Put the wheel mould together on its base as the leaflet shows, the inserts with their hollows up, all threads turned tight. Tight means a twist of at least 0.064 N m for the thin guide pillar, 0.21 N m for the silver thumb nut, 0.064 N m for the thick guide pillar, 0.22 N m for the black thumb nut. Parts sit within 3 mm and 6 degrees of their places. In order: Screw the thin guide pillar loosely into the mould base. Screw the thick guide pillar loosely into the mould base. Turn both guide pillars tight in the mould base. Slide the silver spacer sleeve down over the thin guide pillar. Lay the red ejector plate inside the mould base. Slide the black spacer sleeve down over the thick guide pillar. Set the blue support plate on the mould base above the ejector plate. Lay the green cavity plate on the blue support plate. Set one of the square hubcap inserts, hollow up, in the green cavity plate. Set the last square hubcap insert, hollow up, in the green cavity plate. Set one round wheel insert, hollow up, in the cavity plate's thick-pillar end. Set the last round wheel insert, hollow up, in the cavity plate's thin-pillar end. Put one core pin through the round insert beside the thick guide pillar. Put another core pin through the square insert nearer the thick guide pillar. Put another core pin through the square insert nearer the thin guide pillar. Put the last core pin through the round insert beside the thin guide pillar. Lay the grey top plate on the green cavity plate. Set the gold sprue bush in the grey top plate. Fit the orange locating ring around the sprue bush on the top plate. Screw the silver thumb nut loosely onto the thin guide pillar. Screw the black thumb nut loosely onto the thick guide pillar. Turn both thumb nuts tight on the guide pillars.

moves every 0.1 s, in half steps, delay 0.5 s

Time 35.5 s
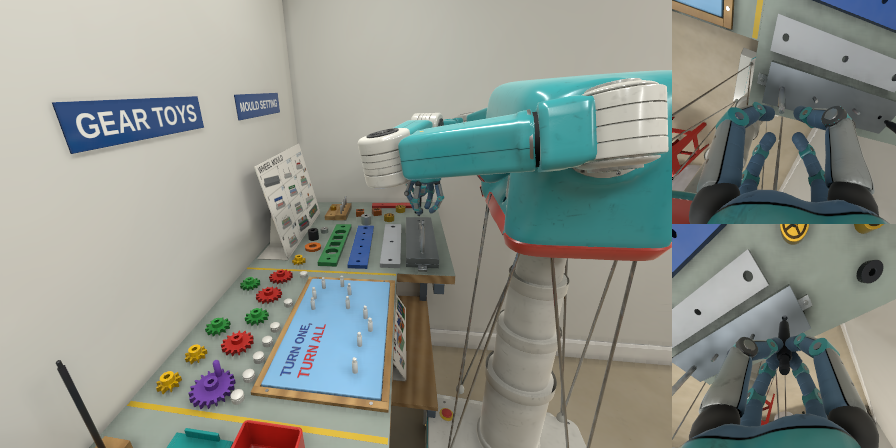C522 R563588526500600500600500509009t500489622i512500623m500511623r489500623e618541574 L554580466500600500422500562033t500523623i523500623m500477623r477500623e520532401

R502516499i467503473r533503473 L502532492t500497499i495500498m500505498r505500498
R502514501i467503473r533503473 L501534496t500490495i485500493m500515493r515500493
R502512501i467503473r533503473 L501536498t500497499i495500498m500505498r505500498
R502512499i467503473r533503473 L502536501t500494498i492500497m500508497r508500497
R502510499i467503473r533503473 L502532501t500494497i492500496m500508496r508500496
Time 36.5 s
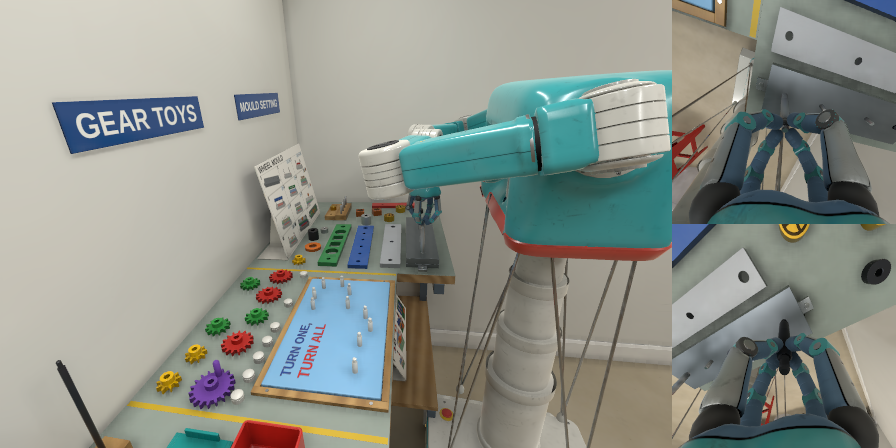C522 R563594526500600501600500508009t500489622i512500623m500511623r489500623e619544573 L554592464500600500422500562009t500513620i510500619m500491619r490500619e521538400

Ri467503474r533503474 Lt500499500i499500500r501500500
Ri467503474r533503474
R502500499i467503474r533503474 Lr501500500
Ri467503474r533503474
Ri467503474r533503474
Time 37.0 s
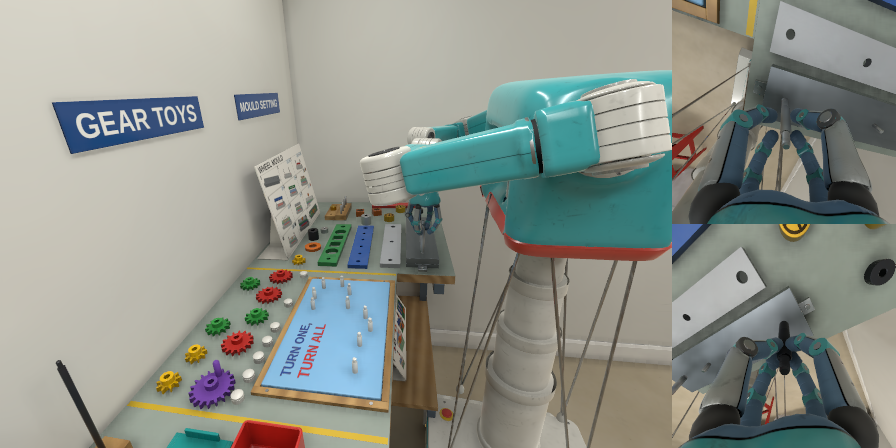C522 R563595526499600501600500509009t500489622i512500623m500511623r489500623e619544573 L554595464500600500421500562025t500519624i519500623m500481623r480500624e521540399

Ri467503474r532503474 L499496502
Ri467503474r532504474
Ri467504474r532504474
Ri467504474r532504474
Ri467504474r532504474
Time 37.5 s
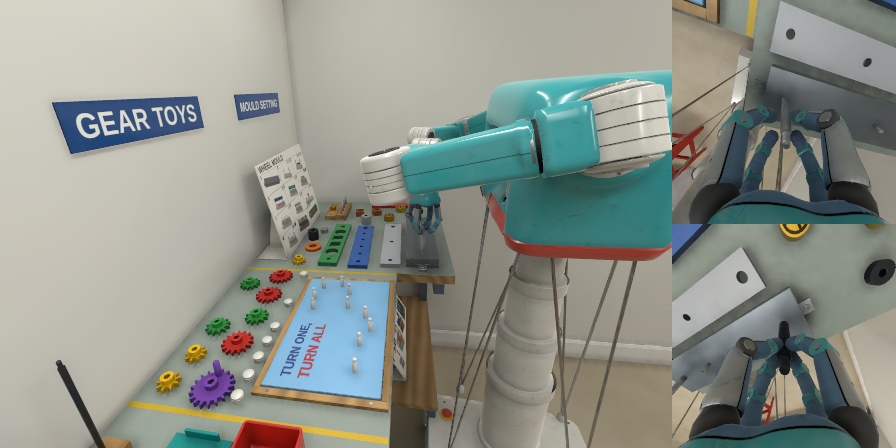C522 R563595526499600501600500509009t500489622i512500623m500511623r489500623e619544573 L554595464500600500421500562024t500518623i519500623m500482623r481500623e521540399

R502500499500512500500i467504474r532504474 Lt500494500i494500500m500504500r506500500
R502500499499552502500i467504474r532504474 L502498499500502500500
R502500499499590502500i467504474r532504474e507526491 Lt500494499i494500499m500505500r506500499
R502500499500608500500i467504474r532504474 Lt500494499i494500499m500505500r506500499
R501500498500614500500i467504474m500464467r532504474 L500498500500498500500t500499500i494500500m500505500r506500500
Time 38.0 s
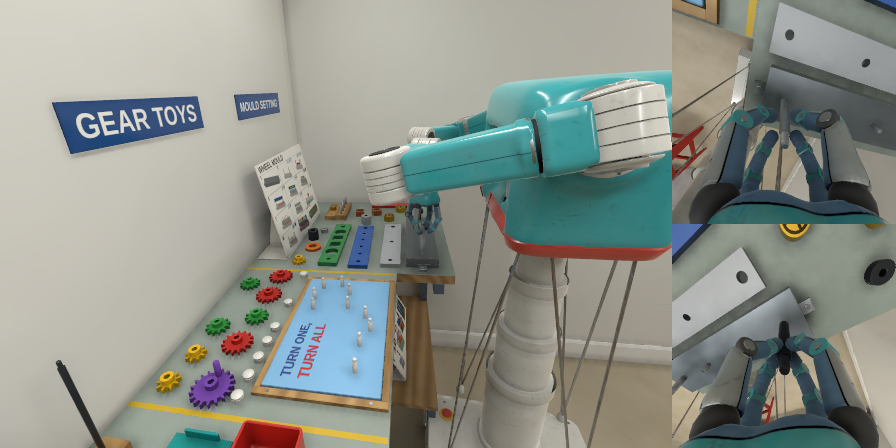C522 R563595526499600501600500509009t500489622i512500623m500511623r489500623e619544573 L554595465500600500421500562024t500518623i519500623m500482623r481500623e521540399

R501500498500614500500i467504474r532504475 L500498500500500500500m500505500r501500500
R503500497500614500500i467504474r532504475e503514497 Li500500499m500505500
R503500497500614500500i467504474r532504475 Lt500493497i490500495m500508496r511500495
R503500497500614500500i467504474r532504475e501506498 L500498500500510500500t500483490i477500485m500520486r524500485
R503500497499614502500i467504474r532504475e498496499 L502498501500550500500t500479487i472500480m500527480r530500479
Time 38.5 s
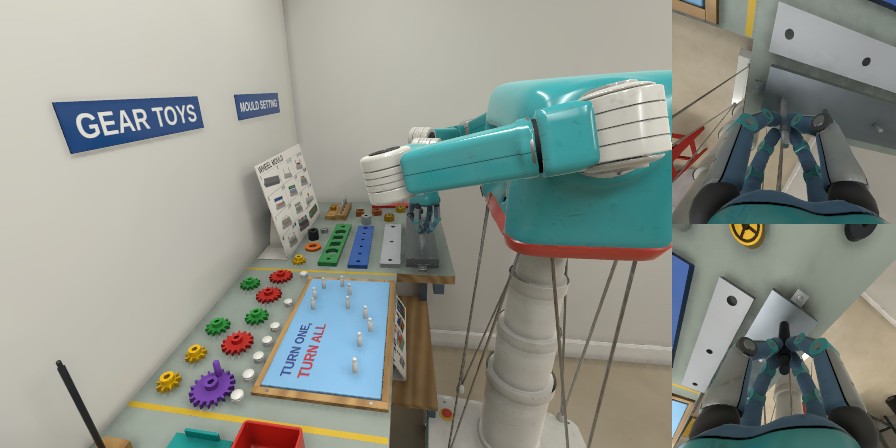C522 R563595526499600501584501446009t500489622i512500623m500511623r489500623e620549571 L554595465500600500422500563011t500512624i511500623m500487623r488500623e521540399

R501500496499614502500i467504474r532504475 L500496500502592501500t500480487i472500479m500526480r529500478
R501500496498612501500i468504474r532504475e500498500 L502496501502610501500r529500478
R501500496498614499500i468504474r532504475 L502496501500616500500
R501500496500614500500i468504475r532504475e499506498 L502496501500616500500
R501500496499612502500i468504475r532504475e500500500 L502496501500614500500t500478484i470500476m500528477r532500475
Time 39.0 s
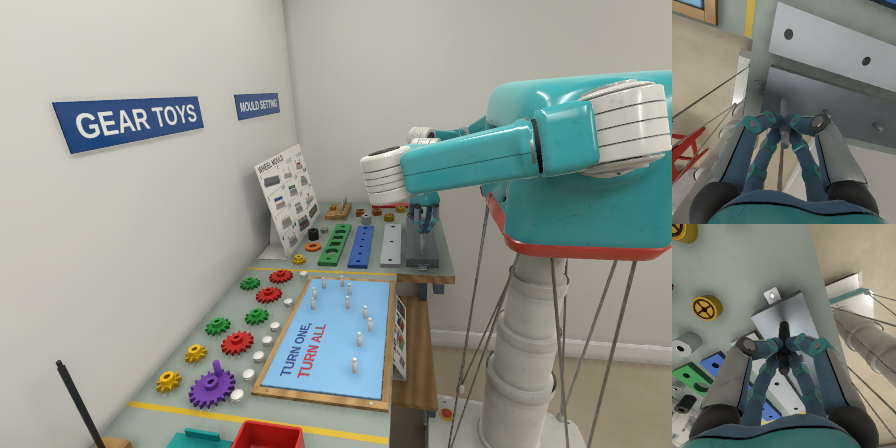C522 R563595527499600501494501400009t500489622i512500623m500511623r489500623e620551571 L554595465500600500427500569007t500510623i509500623m500491623r489500623e521539400

R501500496499612502500i468504475r532504475 L502496499502614501500
R501498496499614502500i468504475r532504475e499498502 L502496499500616500500t500476482i467500472m500531473r535500471
R501498496499614502500i468504475r532504475 L502496499500616500500t500475481i466500470m500532472r536500469
R501498496499612502500i468504475r532504475e499496502 L502496499500614500500m500532471r536500468
R501498496498614501500i468504475r532504475e500498500 L503496497501616502500
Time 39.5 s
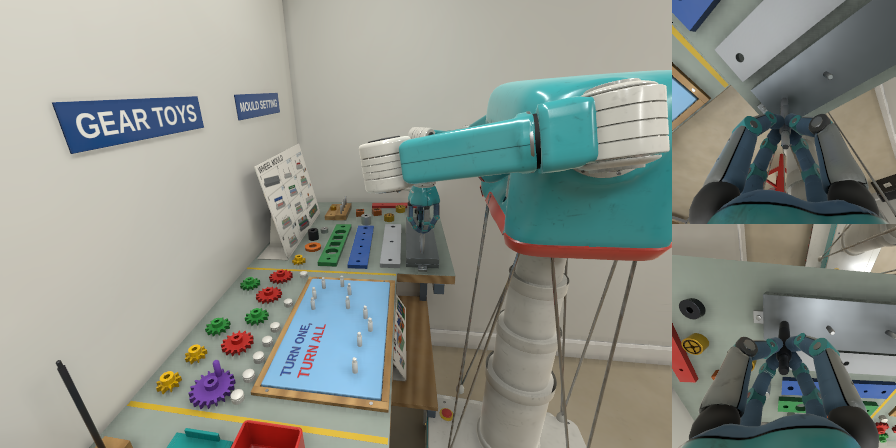C522 R563595527499600501411500454009t500489622i512500623m500511623r489500623e620551571 L553595465500600500521500598006t500510623i509500623m500491622r490500623e520533400

R501498496498614501500i468504475r532504475e501502498 L503494497501616502500
R501498496499614502500i468504475r532504475e500500500 L503494497500616500500
R501498496500612500500i468504475r532504475 L503496497500616500500
R501498496500612500500i468504475r532504475e498502499 L501496496499616502500
R501498498499612502500i468504475r532504475e500500500 L501494496499614502500
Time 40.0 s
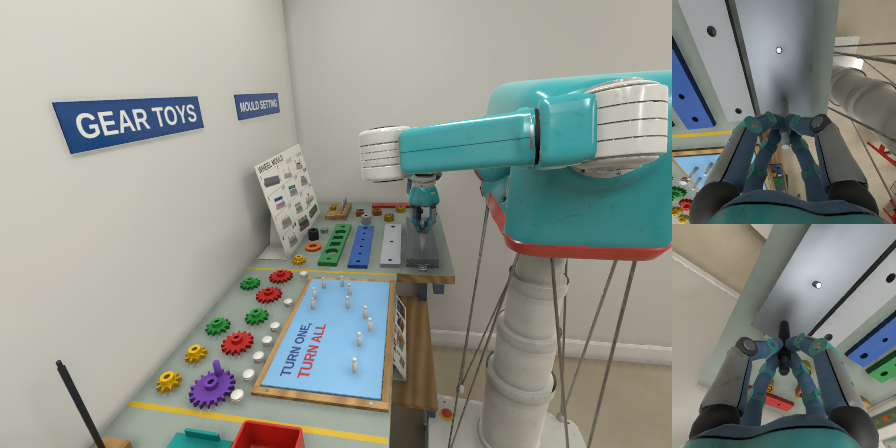C522 R563595527499600501416499554009t500489622i511500623m500511623r489500623e620551571 L553596465501600500596499529005t500510623i508500623m500491622r490500623e520529401

R501498498499614502500i468504475r532504475 L501494496499614502500
R501498496499602502500i468504475r532504475 L501494496499604502500
R501498498500560500500i468504475r532504475 L499494496500562500500
R501498498500522500500i468504475r532504475 L499494498500522500500
Ri468504475r532504475
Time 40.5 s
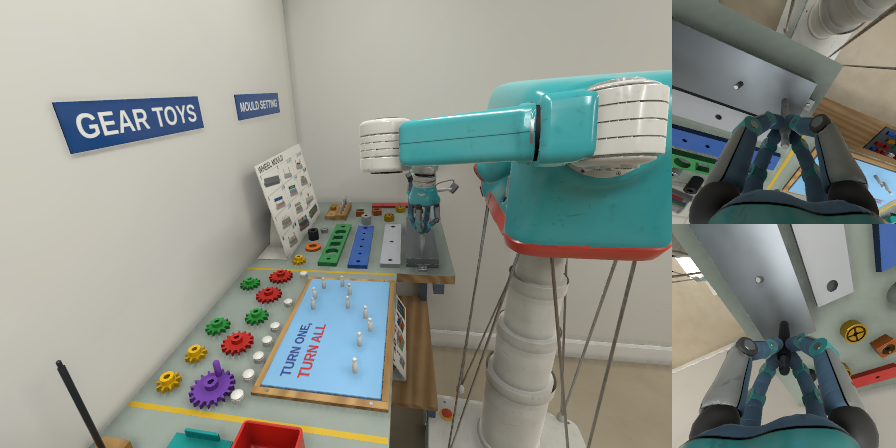C522 R563595526500600501504499600009t500489622i512500623m500511623r489500623e620551571 L554596465500600500571500430005t500510623i508500623m500491622r490500623e520526402

Ri468504475r532504475
Rt500520486i476502484m500471479r524502484 Lt500481488i474501481m500525482r528501480
Rt500506496i492501496m500490495r508501496 L499494498500500500500t500494497i491500496m500508496r509500496
R501500498500500500500t500499500i501500500m500501500r499500500 L500494500t500501500i501500500m500499500r499500500
Rt500498500i502500500m500502500r498500500 L500496500t500502500i502500500m500498500r498500500
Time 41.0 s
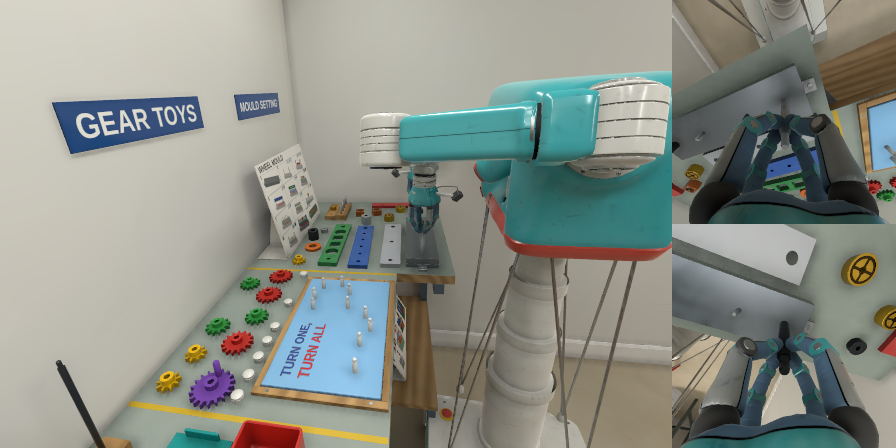C522 R563595526499600500560500580009t500489622i512500623m500511623r489500623e620555569 L554596465501600500519500402005t500510623i508500623m500491622r490500623e520525402

R501500498500488500500t500497500i503500500m500503500r497500500 L500496500500488500500t500503499i503500499m500497499r497500499
R502498501500444500500t500496500i504500500m500504500r495500500 L500498500500446500500t500504499i504500499m500496499r496500499
R502498501500404500500t500495501i505500500m500505500r494500500 L501498498500404500500t500505500i507500500m500494500r495500500e499514496
R502498501500386500500 L501498498500386500500t500503500i505500500r496500500
R500498500501382498500t500497500 L502498499500384500500
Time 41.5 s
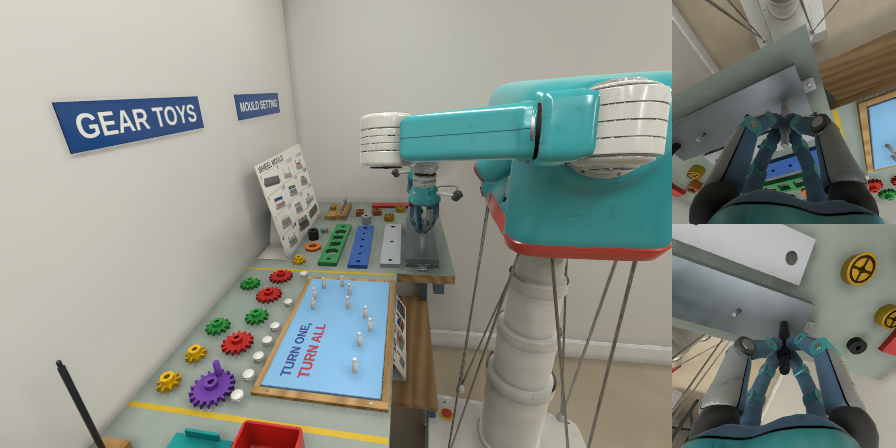C522 R563595526499600500560500580012t500487623i514500623m500513623r487500623e620555569 L554595465501600500518500402010t500512623i510500624m500489623r488500624e520525402

R500496500501382498500 L502498501500382500500
R500496500500382500500t500499500 L501498498501382498500
R502498499500380500500 L501498498501382498500
R502498499500380500500 L502498499500384500500
R502498501500382500500 L502498501498384499500
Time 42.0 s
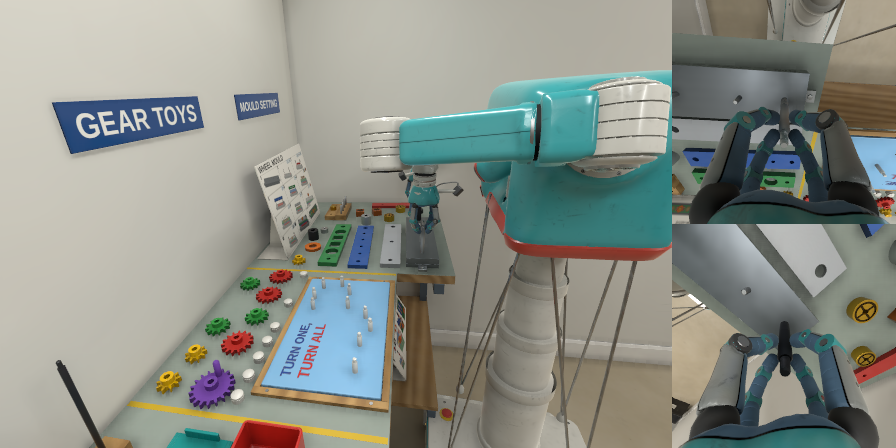C522 R563596526499600500504500600023t500482623i519500623m500519623r482500623e620550571 L554595465500600500570500429020t500517623i516500623m500484623r483500623e520527402

R502496501501382498500 L500498500498384499500
R501496498501382498500 L501498498500382500500
R501498498500382500500 L501498498500382500500e502524494
R502498501498382499500 L501496498500382500500
R502496501501382498500 L502498501500384500500
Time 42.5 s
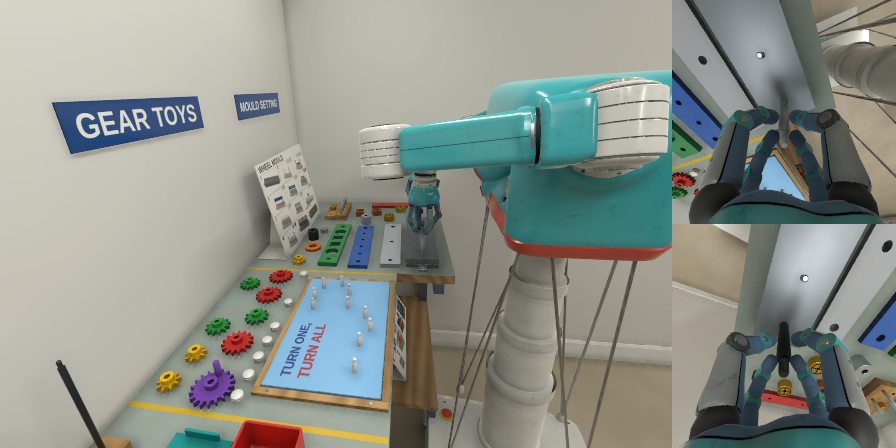C522 R563596526499600501408499538026t500480623i520500623m500520624r480500623e618542574 L554595465500600500592500539022t500517623i517500623m500483623r482500623e520530401

R500498500501382498500 L502498501500384500500
R500498500500382500500 L502498499500384500500
R502498501500382500500 L502498499500382500500
R502498499500382500500 L502498499500394500500
R501496498500380500500 L500498500500436500500
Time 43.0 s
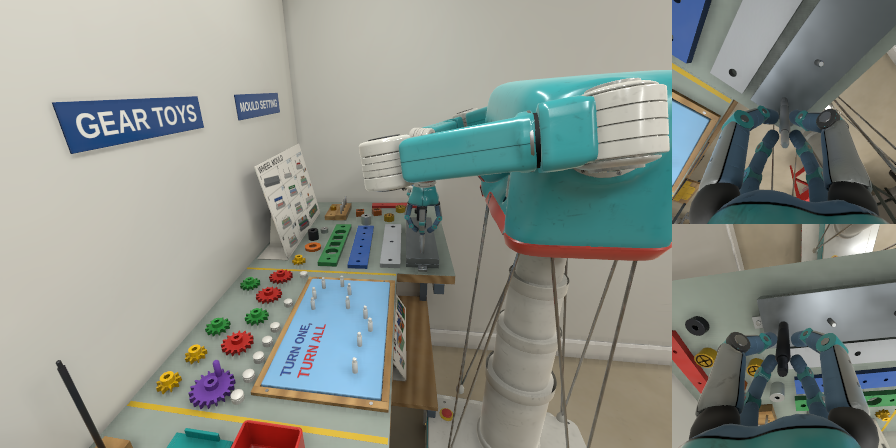C522 R563596526499600500417500444026t500480623i520500623m500520624r480500623e618538574 L554595464500600500518500598022t500517623i517500623m500483623r482500623e520535400

R501496498501382498500 L500498500500478500500
R502498501501382498500
R502498501500394500500
R502498501500434500500
R500498500500476500500
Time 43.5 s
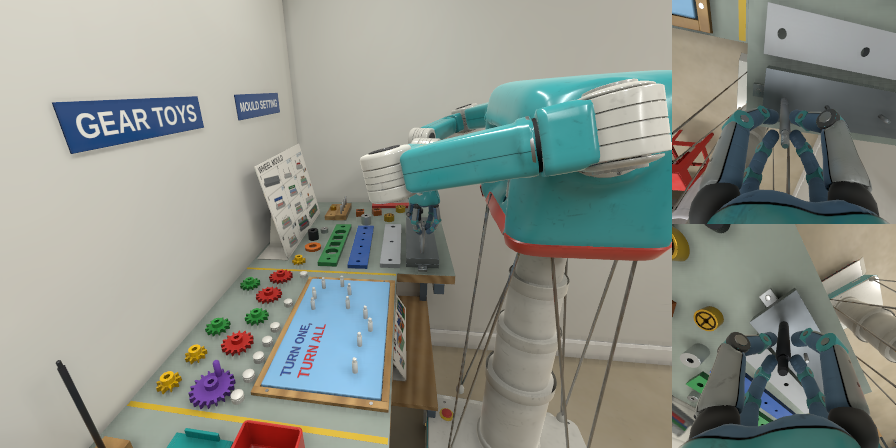C522 R563596526499600501512501401026t500480623i520500623m500520624r480500623e616534575 L554595464500600500423500564022t500517623i517500623m500483623r482500623e521539399

hold
hold
R502496499500502500500t500505500i495500500m500494500r505500500 Lt500496500i496500500m500504500r505500500
L502498499500502500500
Rt500505500i495500500m500494500r505500500 Li496500500m500504500r505500500
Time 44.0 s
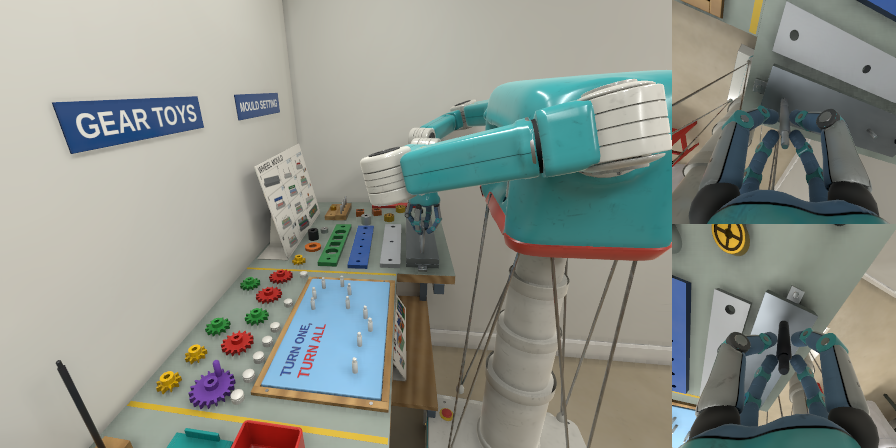C522 R563596526499600501587501451026t500480623i520500623m500520624r480500623e615531575 L554595465500600500417500556022t500517623i517500623m500483623r482500623e521540399

Rt500505500i494500500m500494500r506500500 L500498500500498500500t500496500i496500500m500505500r505500500
Ri495500500m500494500r505500500 L500498500500498500500i496500500m500505500r505500500
Rt500500499i499500499m500493499r506500499 L502496501500502500500t500496500i495500500m500505500r501500499
Rt500506497i491500496m500491495r508500496 L502498499500502500500t500501500i495500500m500501500r500500499
R502500501500508500500t500517490i477500485m500477484r522500486 L501498498500506500500t500496498i494500497m500507496r509500496
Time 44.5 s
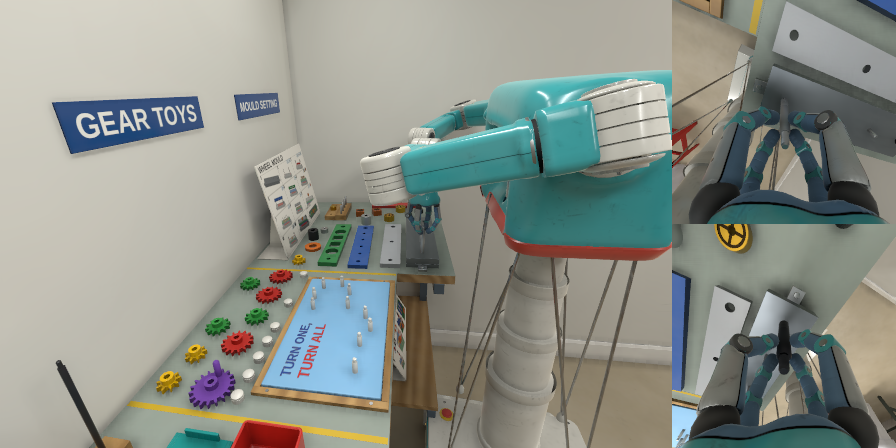C522 R563595526499600501588501452017t500485623i516500623m500515624r484500623e615531575 L554595464500600500418500557015t500514623i514500623m500485623r486500623e521540399

R500498500500548500500t500522487i471500480m500472479r527500480 L502498501500546500500t500486492i481500487m500521487r523500487
R500498500499590502500 L502498501500590500500t500480487i474500480m500527480r530500479
R502498501501612502500r525500482 L502496501502610501500i475500481m500526481r528500480
R502496501500616500500t500521486i471500479m500472479r527500480 L502496501502614501500t500482488m500525482
R502496501500616500500 L502496501499614502500i476500482
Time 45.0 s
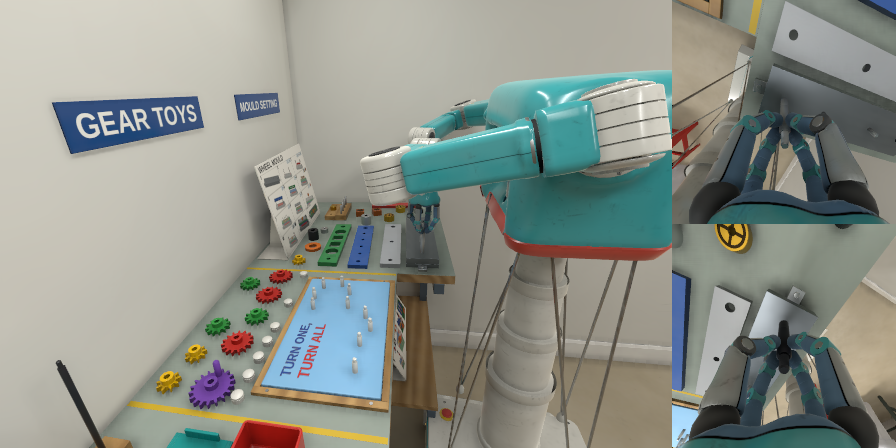C522 R563595526499600501588501452011t500486623i513500624m500511624r488500623e615531575 L554595464500600500418500557010t500512623i510500624m500489624r487500623e521540399

R504496501500618500500t500520487i472500481m500474481r525500482 L502496501499616502500
R504496501499618502500t500522485i470500477m500471477r528499478 L504496501500616500500e499492502
R504496499500616500500t500525483i467499474m500468473r531499475 L504496501500614500500
R504496499500616500500t500527481i464499470m500465469r533499471 L504496499502614501500
R504496499500616500500 L504496499502616501500t500480486i473500479m499528479r531500477
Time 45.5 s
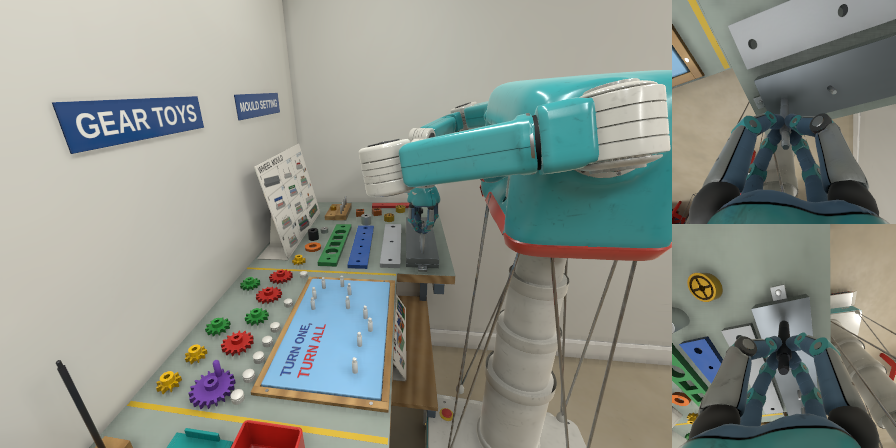C522 R563596526499600500519501402009t500487623i512500623m500510623r490500623e616534575 L553596464501600500490500600006t500510622i509500622m500491622r489500623e520534400

R505496497500616500500 L504494499500614500500t500477484i470501475m499530475r533501473
R505496497500616500500i465499470r533499472 L502494499499614502500t500475481i468501471m499533471r536501469
R505496497499616502500 L502496499501614502500
R506496495501618502500e506528493 L502494499502616501500i468501471
R504496495500616500500 L502494499500616500500t500478483i471501475m499530475r533501473
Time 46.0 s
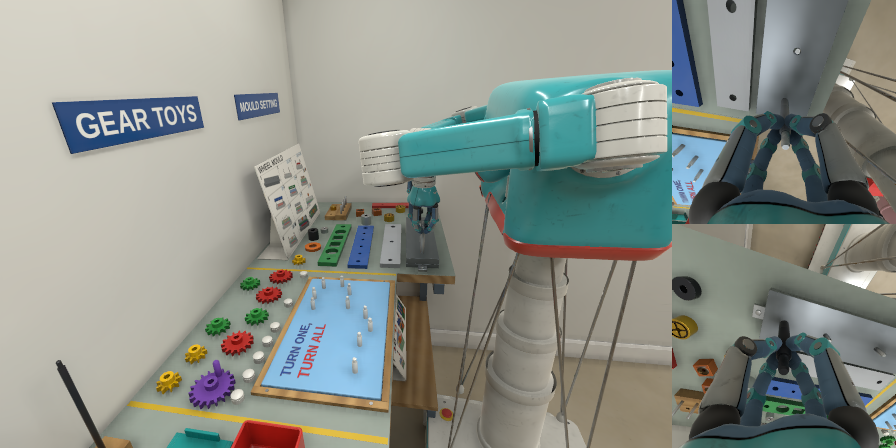C522 R563596526499600500428500430009t500488623i512500623m500510623r490500622e617537575 L553596465500600500576500565006t500510622i509500622m500491622r489500623e520532401

R504496495500616500500 L502494499499616502500t500481487i475501481m499526481r529501479
R504496495499616502500 L501494498499616502500t500482488i476501482m499524482r527501480
R502496494499614502500 L501494498500606500500i476501482m499524482r527501480
R501496496499616502500 L501494498500566500500i476501482m499524482r527501480
R499496496499616502500 L501494498502524501500i476501482m499524482r528501480
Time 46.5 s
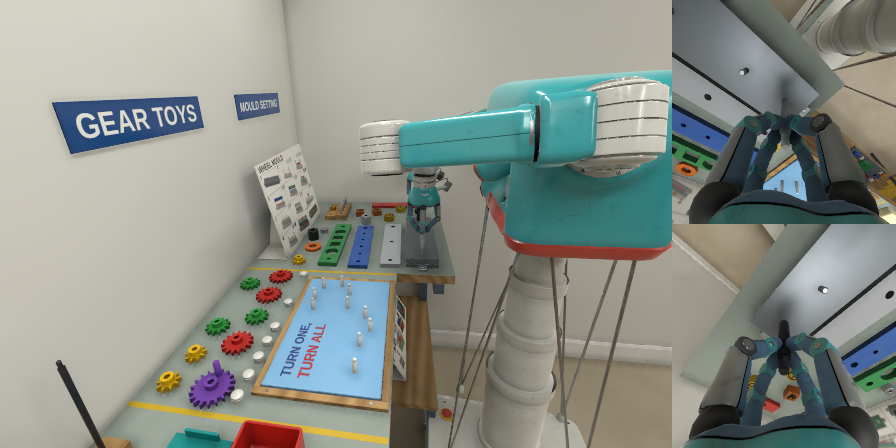C522 R563596527499600501409499541009t500488623i512500623m500510623r490500622e619543573 L554596465501600500589500455005t500510622i508500622m500492622r490500623e520527402

R499496496499616502500 Lt500481487i475501481m499526481r529501479
R499496496500608500500 L500494500500500500500t500482488i476501482m499524482r528501480
R499496496500568500500i465499470m501466470r533499472 Li476501482m499524482r527501480
R499496498499526502500i465499470m501466470r533499472 Li476501482m499524482r527501480
Ri465499470m501466470r533499472 Li476501482m499524482r527501480
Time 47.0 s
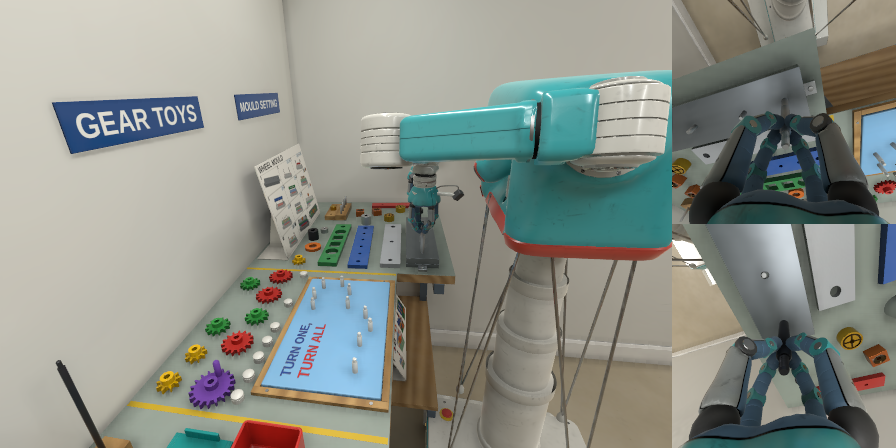C522 R563596527499600501493499600009t500488623i512500623m500510623r490500622e620550571 L554596465500600500526500404006t500510622i508500622m500491622r489500623e520525402

Ri465499470m501466470r533499472 Li476502482m499524482r527502480
Rt500521486i471499479m501472479r526499480 Lt500486492i481501488m499519488r522501487
Rt500508497i489499495m500489495r510499495 Lt500495497i493500496m500507496r508500496
R499496498500500500500t500499500i501500500m500501500r499500500 L500494500500502500500t500501500i501500500m500499500r499500500
Rt500498500i502500500m500502500r498500500 Lt500502500i502500500m500498500r498500500
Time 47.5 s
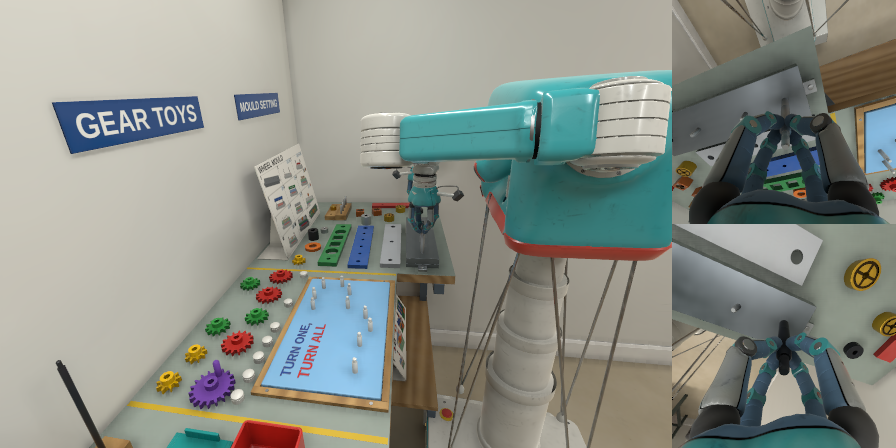C522 R564596527499600500554500584009t500488623i512500623m500510623r490500622e621554570 L554596465500600500526500403006t500510622i508500622m500491622r489500623e520525403

R501498498500490500500t500497499i503500499m500503499r498500499 L501496498500490500500t500503499i503500499m500497499r497500499
R501498498500448500500t500496499i503500499m500503499r497500499 L501498498500450500500t500503499i503500499m500496499r496500499
R501498498500406500500t500495500i505500500m500507499r493500500 L501498498500408500500t500504500i506500500m500494500r495500500e499516496
R502498501500386500500t500497500m500507499 L502498499501388498500m500495501
R502496501500382500500m500505500r496500501 L502500499501384498500
